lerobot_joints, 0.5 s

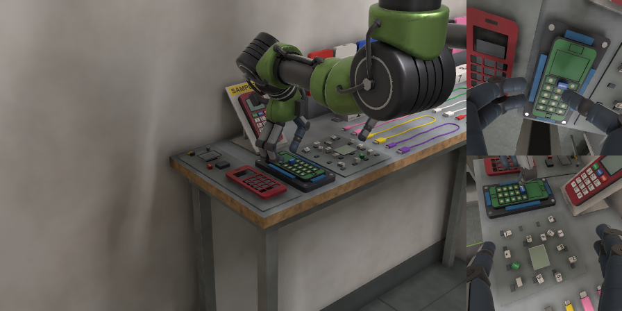R joints 3 -7 92 44 -111 -2, 414 -76 82, 31 65 -69, 95 -27 18, 126, tips 0 -75 146, 12 74 147, -12 74 147. L joints -8 -8 95 39 -76 102, 418 104 40, 0 0 -100, 17 -99 0, 40, tips 0 29 130, 12 -28 131, -12 -28 131. Torso joints 775. Base. Camera -349 811 534, 72 -54 -42, -61 -79 -3
{"right_j1.pos": 3.2, "right_j2.pos": -7.0, "right_j3.pos": 92.3, "right_j4.pos": 43.6, "right_j5.pos": -110.5, "right_j6.pos": -1.6, "right_grip.pos": 100, "right_thumb_x.pos": 0.0, "right_thumb_y.pos": -74.7, "right_thumb_z.pos": 145.6, "right_index_x.pos": 11.5, "right_index_y.pos": 73.5, "right_index_z.pos": 146.7, "right_middle_x.pos": -11.5, "right_middle_y.pos": 73.5, "right_middle_z.pos": 146.7, "left_j1.pos": -8.4, "left_j2.pos": -7.7, "left_j3.pos": 95.2, "left_j4.pos": 38.8, "left_j5.pos": -76.4, "left_j6.pos": 102.4, "left_grip.pos": 32, "left_thumb_x.pos": 0.0, "left_thumb_y.pos": 29.1, "left_thumb_z.pos": 129.9, "left_index_x.pos": 11.5, "left_index_y.pos": -27.7, "left_index_z.pos": 130.7, "left_middle_x.pos": -11.5, "left_middle_y.pos": -27.8, "left_middle_z.pos": 130.6, "t1.pos": 775.0, "forward.pos": 0.0, "left.pos": 0.0, "turn_left.pos": 0.0}

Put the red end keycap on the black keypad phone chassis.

{"right_j1.pos": 5.3, "right_j2.pos": -6.8, "right_j3.pos": 92.1, "right_j4.pos": 42.9, "right_j5.pos": -111.9, "right_j6.pos": -3.3, "right_grip.pos": 72, "right_thumb_x.pos": 0.0, "right_thumb_y.pos": -53.8, "right_thumb_z.pos": 146.0, "right_index_x.pos": 11.5, "right_index_y.pos": 53.6, "right_index_z.pos": 147.0, "right_middle_x.pos": -11.5, "right_middle_y.pos": 53.6, "right_middle_z.pos": 147.0, "left_j1.pos": 0.4, "left_j2.pos": -1.7, "left_j3.pos": 89.5, "left_j4.pos": 35.5, "left_j5.pos": -65.7, "left_j6.pos": 131.4, "left_grip.pos": 3, "left_thumb_x.pos": 0.0, "left_thumb_y.pos": 10.2, "left_thumb_z.pos": 124.7, "left_index_x.pos": 11.5, "left_index_y.pos": -11.8, "left_index_z.pos": 127.8, "left_middle_x.pos": -11.5, "left_middle_y.pos": -12.4, "left_middle_z.pos": 127.7, "t1.pos": 775.0, "forward.pos": 0.0, "left.pos": -0.1, "turn_left.pos": 0.0}
